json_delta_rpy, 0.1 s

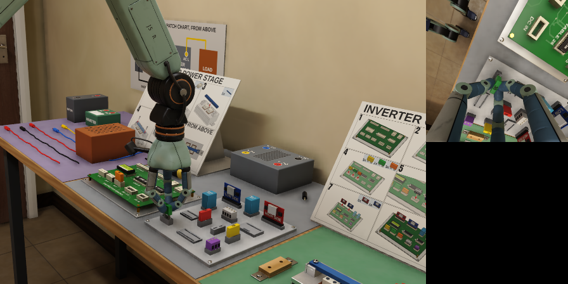R 422 -38 48, -1 0 -100, 100 -1 -1, 3, tips 0 -12 146, 5 7 143, -5 7 144. Base. Camera -107 -766 451, 64 72 -28, 75 -65 5

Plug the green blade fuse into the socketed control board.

{"arm": {"position": {"x": 0.3, "y": 9.0, "z": 15.0}, "grip": 0.15}}
